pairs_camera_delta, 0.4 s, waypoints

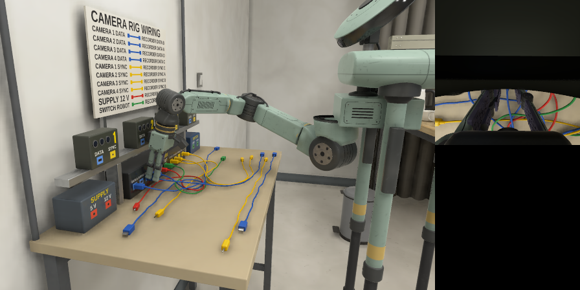R -206 93 1018, -25 92 29, 26 -23 94, 26. Base. Camera 381, 0 -97 -23

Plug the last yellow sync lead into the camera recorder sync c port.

position x=+26 y=-28 z=-3 rotation rx=+0.0 ry=+2.6 rz=+0.9 grip=+30 | base forward=+0 left=+0 turn_left=+0.0
